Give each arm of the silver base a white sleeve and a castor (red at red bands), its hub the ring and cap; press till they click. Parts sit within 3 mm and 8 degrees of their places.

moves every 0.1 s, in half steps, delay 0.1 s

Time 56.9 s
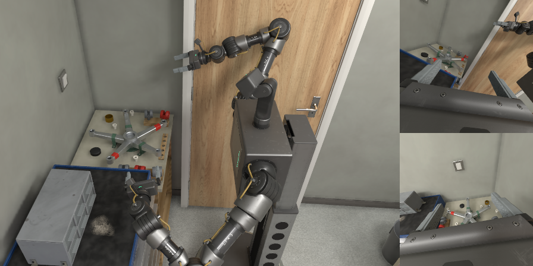C540 R474718631404529499498496600110e598673639 L452767495490507599597477511110e507788396

hold
R500496500 L500496500
R500488500e500488500 L500488500e500488500
R500474500e500474500 L500474500e500474500
R500462500e500462500 L502462501e500462500
R502452501e503456497 L502452501e498456499
R502444501e504450493 L500444500e496450499
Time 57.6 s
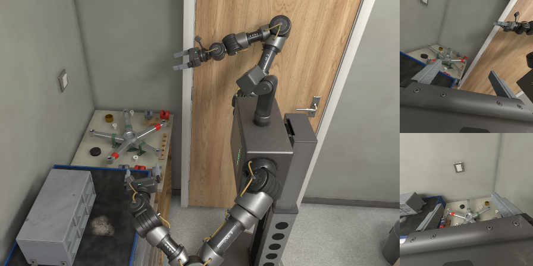C540 R474713631404529499498496600110e599668639 L452762496490507599597477511110e507784396

R500446500e501452496 L500448500e498450499
R501452498e500454500 L500454500e500454500
R501458498e499456502 L500458500e502456501
R500456500e499454502 L500454500e500456500
R499454502e499454502 L500454500e500454500
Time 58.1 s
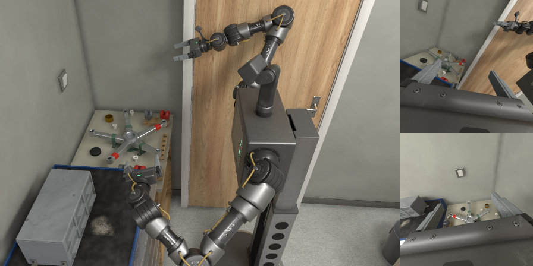C540 R474701631404529499498496600110e599657638 L452750496490507599597477511110e506772396

R500454500e499454502 L500454500e500454500
R500452500e501454498 L500452500e500452500
R500456500e500456500 L501456498e500456500
R500456500e500456500 L501456498e500456500
R501454498e500456500 L500456500e500456500
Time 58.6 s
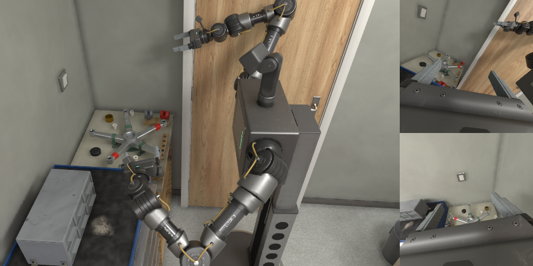C540 R474689631404529499498496600110e599645638 L452738496490507599597477511110e506761396

R500454500e500454500 L500454500e500454500
R500456500e499456502 L500456500e500456500
R500460500e499458504 L500458500e502458501
R500466500e498460508 L500466500e504460501
R500478500e495470509 L500478500e504470501
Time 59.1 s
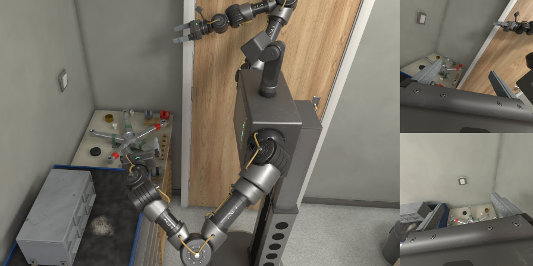C540 R474678631404529499498496600110e599634638 L452727495490507599597477511110e506749396

hold
R500498500
hold
hold
hold
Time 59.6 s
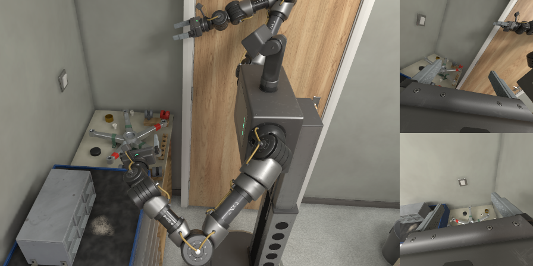C540 R474676631404529499498496600110e598630640 L451724496490507599597477511110e507746396

hold
B500500502
B500500507
B500500514
B500500520
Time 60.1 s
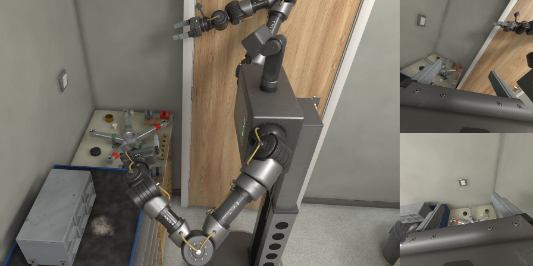C540 R473676630404529498497496600110e597630640 L452724495489507599597477512110e508746395

B500500527
R499498496 B500500533
L501500498 B500500540
B500500546
B500500551
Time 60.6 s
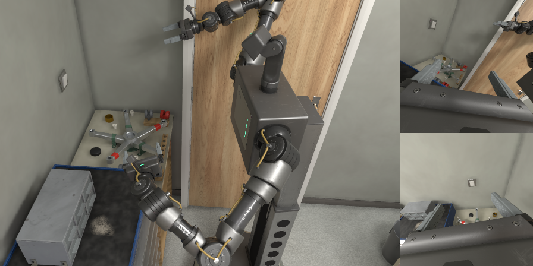C540 R462676617405529488486496599110e584630641 L455724481479507597595477523110e522746388

L501498498 B500500556
L502498499 B500500561
R499500498 B500500565
L502500499 B500500570
B500500574
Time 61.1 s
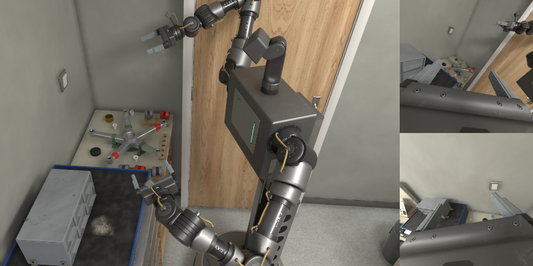C540 R443676589410529468465496594110e557630638 L466724454458507590588477543110e552746378

L501500498 B500500577
B500500579
B500500581
B500500584
B500500584
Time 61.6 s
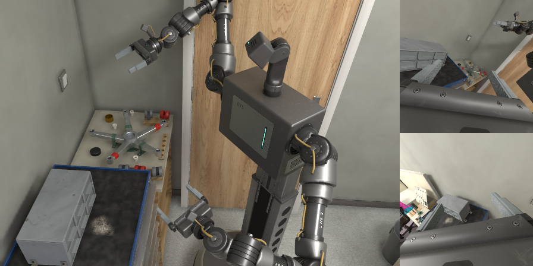C540 R428676546423529443439496579110e523630626 L490724424434507574571477566110e593746376

B500500585
B500500584
B500500584
R502498501 B500500585
B500500583
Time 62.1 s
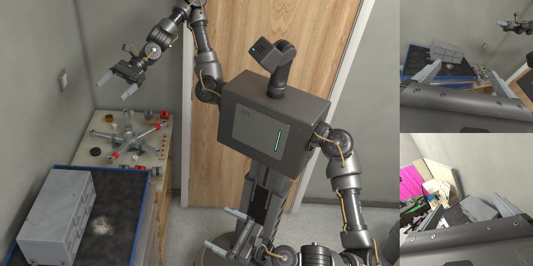C540 R427676497445529422418496557110e492630603 L524724400414507550547477585110e637746387

B500500579
B500500577
R499500502 B500500575
B500500570
B500500566
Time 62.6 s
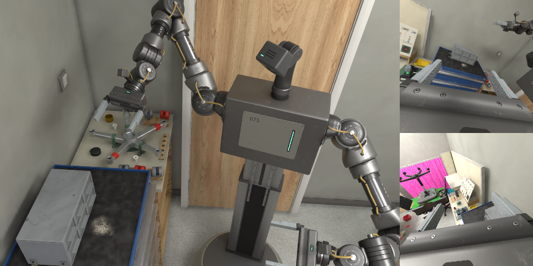C540 R440675452471529409405496530110e471630573 L562724388403507522520477595110e673746410

B500500562
R499500502 B500500557
B500500551
B500500546
L498500501 B500500540
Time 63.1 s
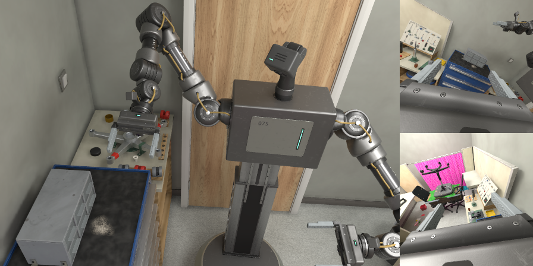C540 R459676422492529405400496507110e461630547 L591724387400507499498477597110e696746434

R498500501 B500500533
B500500527
R498500501 B500500521
L498500499 B500500514
R497498503 B500500507
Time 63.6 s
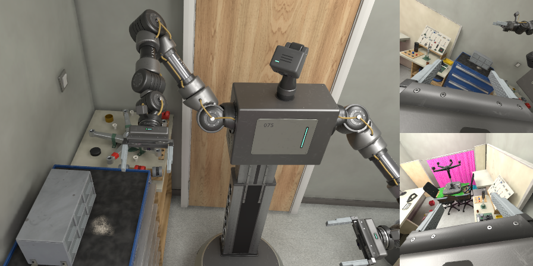C540 R471676408504529404400496495110e459630532 L607724390401507487486477596110e705746448

B497500502
L498498501 B487500500
R499500504 B472500500
B459500500
B449500500
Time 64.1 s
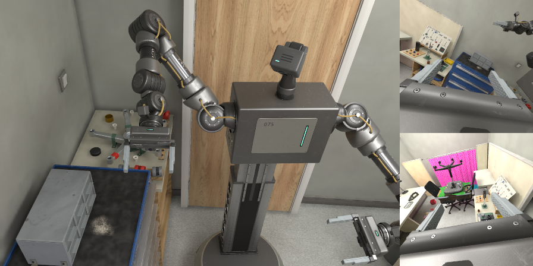C540 R472676410505530405400496494110e458630537 L608725394401507486485476596110e705746455

B442500500
B439500500
B441500500
B446500500
B454500501
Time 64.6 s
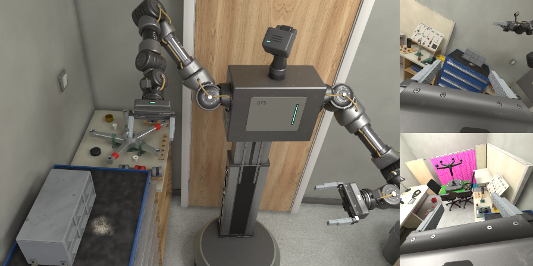C540 R470675444505529404400496494110e456630567 L606724427401507486485477596110e703746485

B466500501
B480500500
L501504490 B493500497
B500500489
B501500475
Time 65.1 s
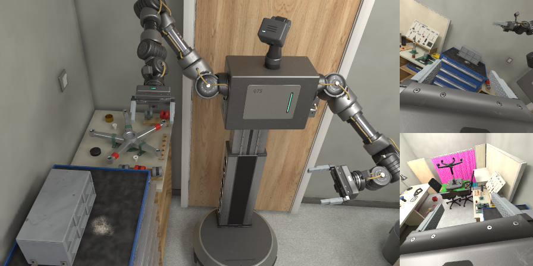C540 R468675461505529404400496494110e455630583 L604723443401507486485478596110e702746501

B500500460
R495498511 L494496509 B500500447
B500500438
R495498509 B500500430
B500500428
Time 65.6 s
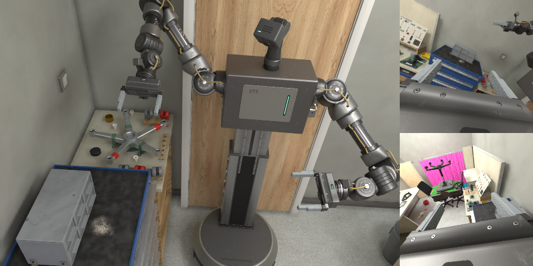C540 R452675478490529405401496510110e458631602 L584724439400507502500477597110e689746482

B500500427
R503500497 L501502496 B500500430
B500500435
B500500444
L501498502 B500500455
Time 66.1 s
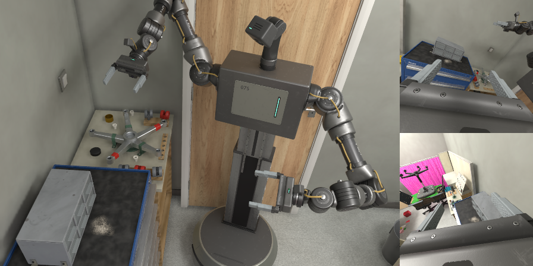C540 R432676513465529411407496535110e471631632 L549724441404507528526477594110e662746455

B500500467
R504500493 L505500495 B500500483
hold
R504500495 L505500497
hold
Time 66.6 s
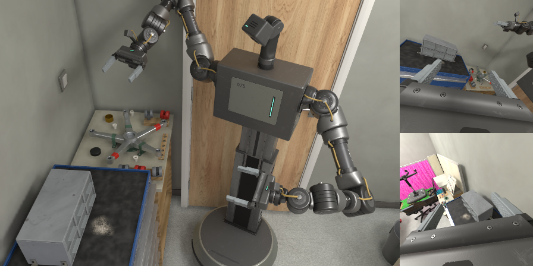C540 R427676529456529415411496545110e478630643 L536724445408507538535477591110e650746447

hold
hold
hold
hold
hold
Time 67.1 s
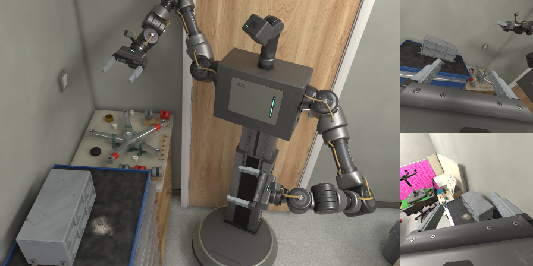C540 R427676528456529415411496545110e478630642 L536724445408507538535477591110e650746447

R493508502501502498500
R483520508502506494500e482516505
R466538518505510489500e463532513
R451556526508514486500e450548517
R439574533509520482500e439562519
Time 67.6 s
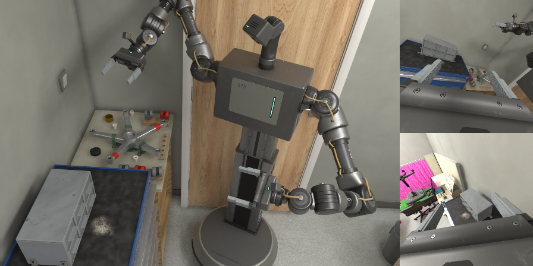C540 R425679530454532417412499548110e474634643 L537724445408507538535477591110e650746447

R437588541510522480500e437570518
R440592544512522478500e450552509
R446596547514522479500
R453600551514524479500
R461598553514524479500
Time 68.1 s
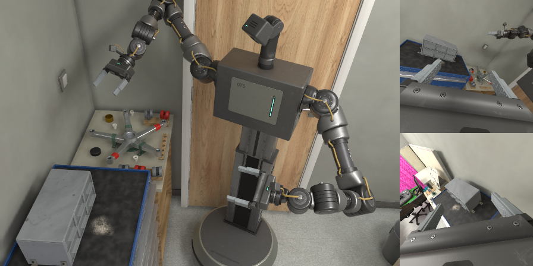C540 R410701540448548429422508563110e461647647 L536724445408507538535477591110e650746447

R466600555514524479500
R470604558514524479500
R473604559512522480500
R481606561512522480500
R487604563514522481500
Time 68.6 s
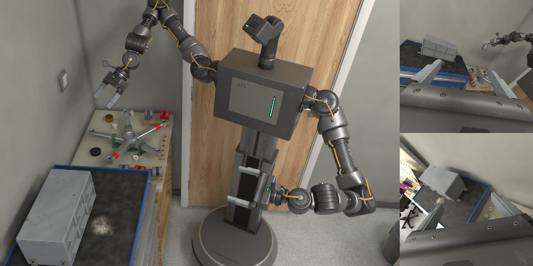C540 R401726553446564446438513578110e455652645 L536724445408507538535477591110e650746447

R495604563514522481500e472514480
R502606561514522481500e468510473
R509608556512524480500
R515608552509524482500
R522610548509524484500
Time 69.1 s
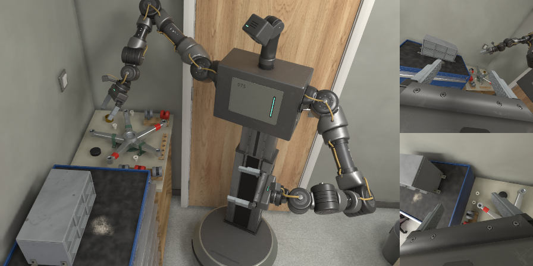C540 R400753568449578464457513589110e447657640 L537724445408507538535477591110e650746447

R529610539508524486500
R536610528506524485460
R545610517506524487460
R552606508507524489460
R561604506510524492460
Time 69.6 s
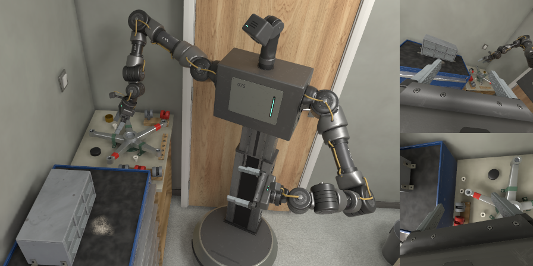C540 R408780577453586478478512597108e436671634 L536724445408507538535477591110e650746447

R566596508514522495460
R576570510515518498461
R574538510515512500500
R555506511510508501500
R532490511506506500500
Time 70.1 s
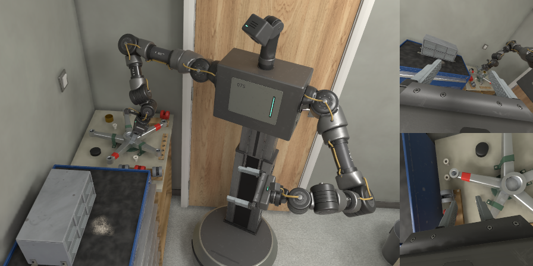C540 R424800579455589495495503600040e425695623 L536724445408507538535477591110e650746447

R512488509
hold
hold
hold
hold
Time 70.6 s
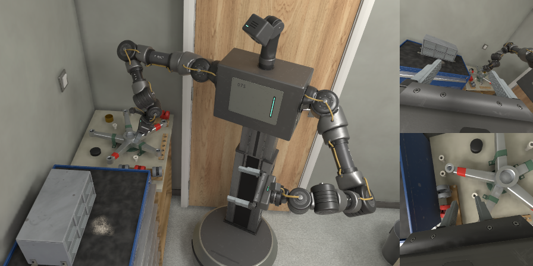C540 R429799581455589499497500600040e424700621 L536724445408507538535477591110e650746447

R501488498500498500500
R497480495
R475478485500494500500
R453492475500492500500
R442530478500490500500
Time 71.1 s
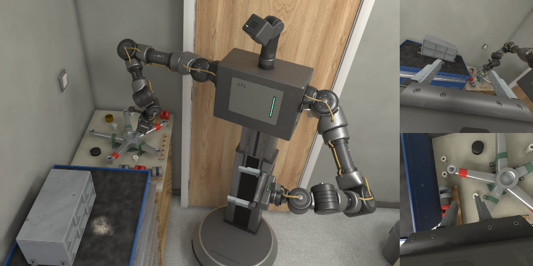C540 R427796579455589498495500600040e424697621 L537724445408507538535477591110e650746447

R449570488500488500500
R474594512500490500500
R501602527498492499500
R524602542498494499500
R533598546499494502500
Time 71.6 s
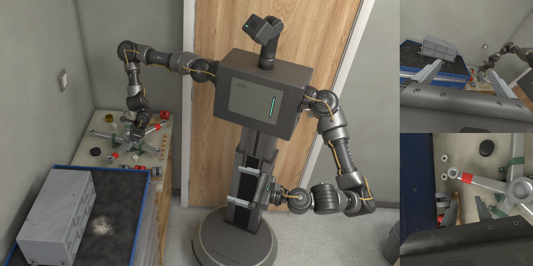C540 R418812578456589495487500599040e424700621 L536724445408507538535477591110e650746447

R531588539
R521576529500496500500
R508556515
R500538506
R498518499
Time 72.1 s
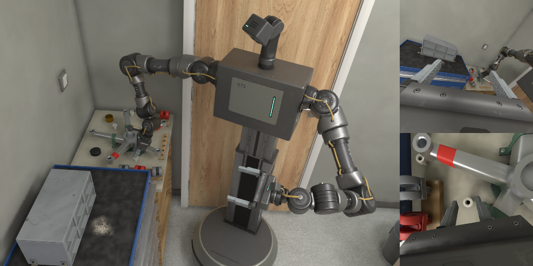C540 R424833586456589493484500599040e426715620 L536724445408507538535477591110e650746447

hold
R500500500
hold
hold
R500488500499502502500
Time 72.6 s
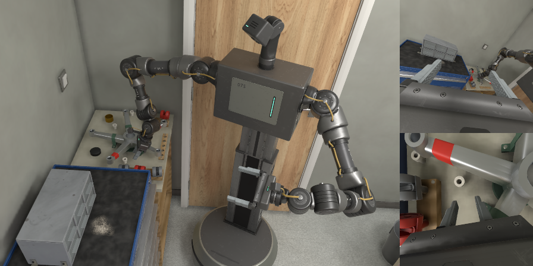C540 R423835586456589493484500599040e426717619 L536724445408507538535477591110e650746447

R499476498499504504500
R482466489500510508500
R464468480499518512500
R448492479498522514500
R443520482499520512500
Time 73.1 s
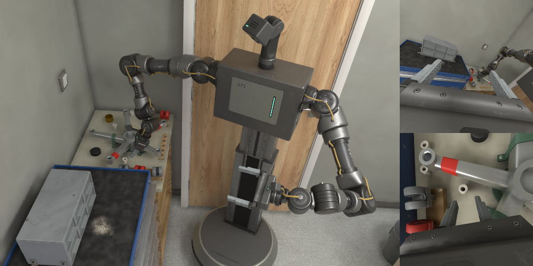C540 R419829584449586496492500600040e425715619 L537724445408507538535477591110e650746447

R455532490500512508500
R474528497
R489516501
hold
hold
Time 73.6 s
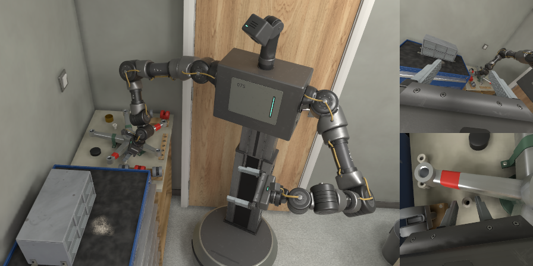C540 R410835582445584500500500600040e426720616 L536724445408507538535477591110e650746447

hold
hold
R496510499
R490518499e499514487
R490520499
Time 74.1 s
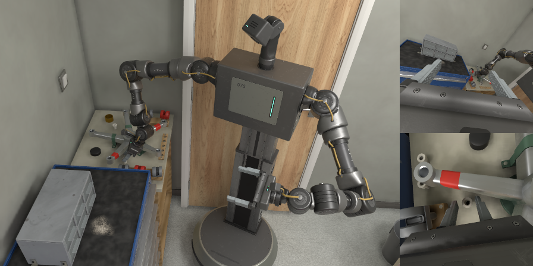C540 R410836582445584500500500600040e426721616 L536724445408507538535477591110e650746447

R490514499
hold
hold
hold
R502500501501500498460
hold
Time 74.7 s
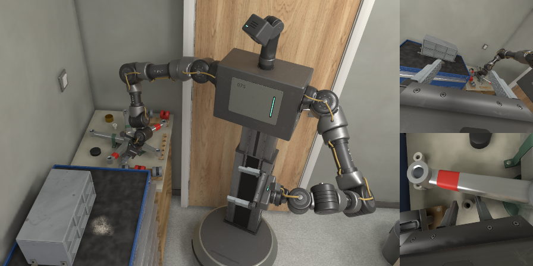C540 R409838582445584500500500600040e426723615 L536724445408507538535477591110e650746447

hold
hold
hold
hold
R502494501
R508484500
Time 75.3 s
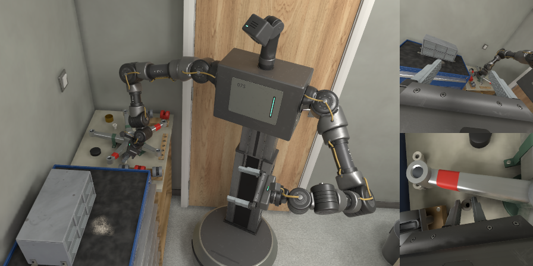C540 R409839582446584500500500600025e426723615 L536724445408507538535477591110e650746447

R518466501
R529444502
R520424510
R494410523499498502500
R459412536
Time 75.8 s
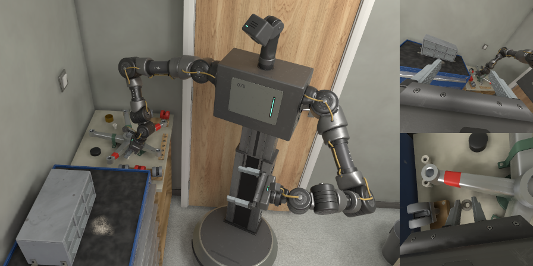C540 R413828583446584500500500600025e425715618 L536724445408507538535477591110e650746447

R433426546500498500500
R413444553
R404460557500498500500
R399474559
R401486560500498500500
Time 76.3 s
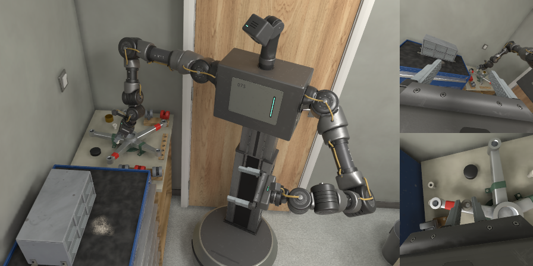C540 R397811594445584499498500600025e426693624 L536724445408507538535477591110e650746447

R400496562
R400504564
R406510562
R419516555
R439516541500498500500
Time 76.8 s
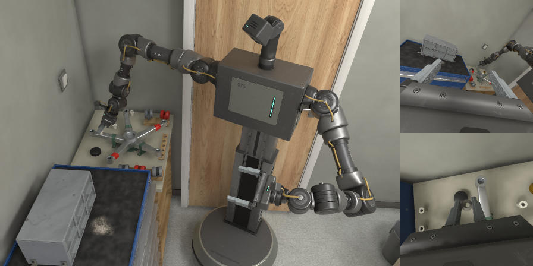C540 R372811609446584498497500600025e426692625 L536724445408507538535477591110e650746447

R459512530
R479506515
R492502506
hold
hold
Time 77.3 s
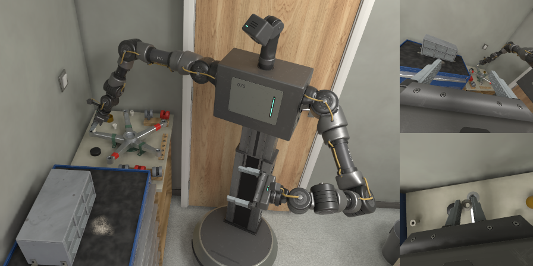C540 R362813616446584498496500600025e425697624 L536724445408507538535477591110e650746447

hold
R492502506501500502500
R484502512501500504500
R483504516501500504500
R484506514499500504500
R489508511499500504500
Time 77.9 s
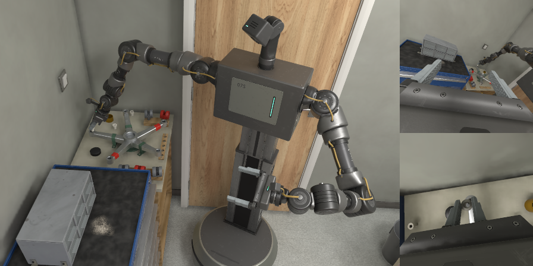C540 R360814618444583498496500600025e425699623 L536724445408507538535477591110e650746447

R492508508
R496508505501500502500
R499512502
R500516500
R500518500
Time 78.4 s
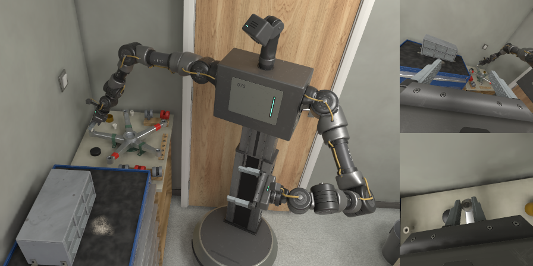C540 R358816620442582498496500600025e425702623 L536724445408507538535477591110e650746447

R500522500
R501524498
R500520500
R500512500
R502508501
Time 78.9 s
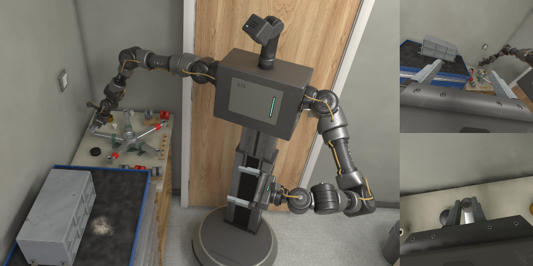C540 R358821620442582498496500600025e425707622 L536724445408507538535477591110e650746447

R500504500
hold
hold
hold
hold
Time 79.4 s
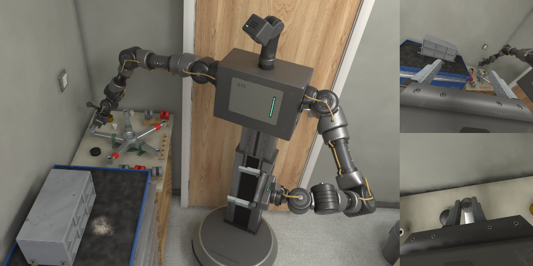C540 R358821620442582498496500600025e425707622 L537724445408507538535477591110e650746447

hold
R500504500500500500513
hold
hold
hold
hold
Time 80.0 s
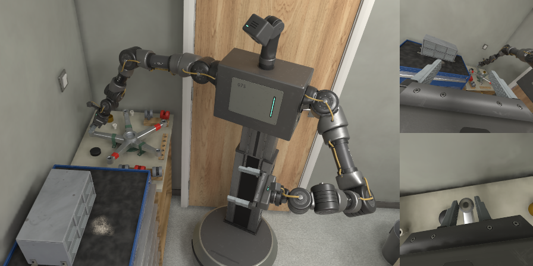C540 R358821621442581498496499600037e425707622 L537724445408507538535477591110e650746447

hold
R503498497
R505488495
R509468490499496496500
R515446477500490494500
R518440451501484490500
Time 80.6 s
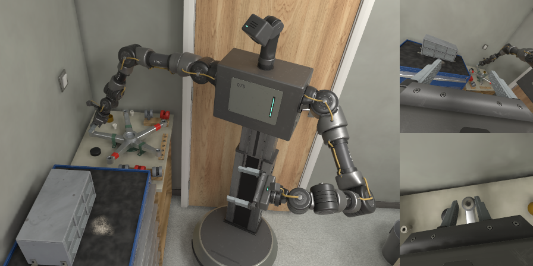C540 R359817619443582497495500600038e425704623 L536724445408507538535477591110e650746447

R516454419502476486500
R514476394502472484503
R517496384502472484500
R523510384504474485500
R531520386504474485500
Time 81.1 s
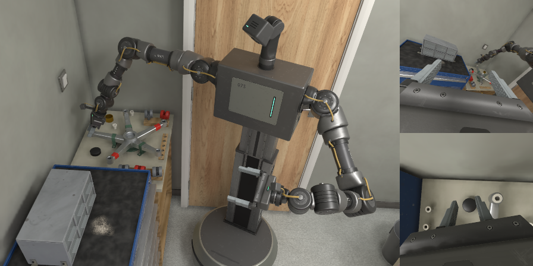C540 R363810596455588488474500597041e425695623 L536724445408507538535477591110e650746447

R540524393504474485500
R549528395506474485500
R556534401506474487500
R563540405506474487500
R571546414508474488500
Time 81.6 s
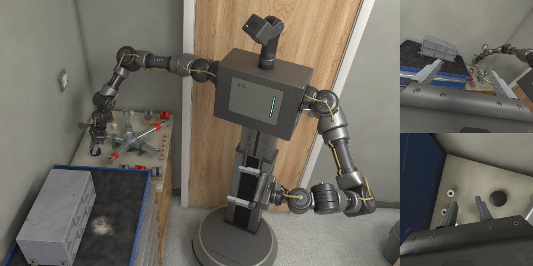C540 R375817570469594484453500588041e423706617 L536724445408507538535477591110e650746447

R575550423508476488500e494552455
R569558438508476488500e495552451
R551564456507480489500
R532560475506486493500
R511546489
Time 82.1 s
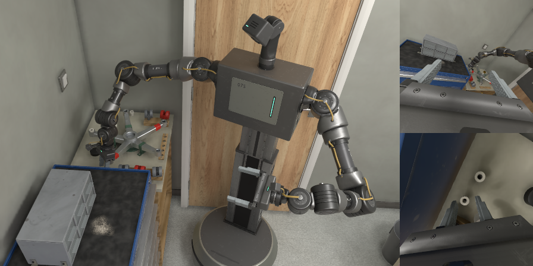C540 R390831554482597485437500577041e422719607 L537724445408507538535477591110e650746447

R501528498
hold
R500502500
hold
hold
